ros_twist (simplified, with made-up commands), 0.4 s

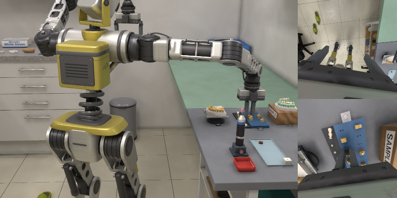R 332 -602 28, 0 0 -100, 33 -95 0, 14. L 403 -3 334, 0 0 -100, 0 -100 0, 110. Base. Camera -1240 -626 612, 90 29 -32, 30 -95 0

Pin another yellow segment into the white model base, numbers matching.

right_twist: {linear: {x: -0.002, y: 0.013, z: 0.086}, angular: {x: 0.00, y: 0.00, z: -0.17}}
right_gripper: {position: 0.009}
left_twist: {linear: {x: 0.000, y: 0.000, z: 0.000}, angular: {x: 0.00, y: 0.00, z: 0.00}}
left_gripper: {position: 0.110}
cmd_vel: {linear: {x: 0.000, y: 0.000}, angular: {z: 0.000}}
